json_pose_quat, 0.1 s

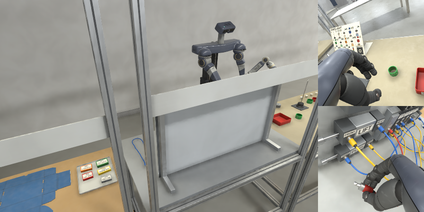R 624 -139 1054, 16 19 -97, 43 -90 -11, 9, tips 15 34 124, 23 57 126, 7 58 125, -11 43 56, -22 42 51. L 412 454 1102, 32 -8 -94, -78 -60 -21, 27, tips 15 -26 124, 23 -68 125, 6 -68 126, -10 -41 66, -22 -39 60. Base. Camera 1747 -1382 1917, -82 33 -48, 40 92 -5
{"right": {"position": [0.624, -0.139, 1.054], "rotation": [0.078, -0.969, -0.215, -0.098], "gripper": 0.009, "thumb": [0.015, 0.034, 0.124], "index": [0.023, 0.057, 0.126], "middle": [0.007, 0.058, 0.125], "ring": [-0.011, 0.043, 0.056], "little": [-0.022, 0.042, 0.051]}, "left": {"position": [0.412, 0.454, 1.102], "rotation": [0.035, -0.878, 0.448, -0.163], "gripper": 0.027, "thumb": [0.015, -0.026, 0.124], "index": [0.023, -0.068, 0.125], "middle": [0.006, -0.068, 0.126], "ring": [-0.010, -0.041, 0.066], "little": [-0.022, -0.039, 0.060]}, "base": [0.000, 0.000, 0.000]}

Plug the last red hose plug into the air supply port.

{"right": {"position": [0.636, -0.164, 1.074], "rotation": [0.100, -0.977, -0.152, -0.113], "gripper": 0.000, "thumb": [0.018, 0.058, 0.115], "index": [0.021, 0.044, 0.121], "middle": [0.005, 0.048, 0.120], "ring": [-0.011, 0.043, 0.055]}}
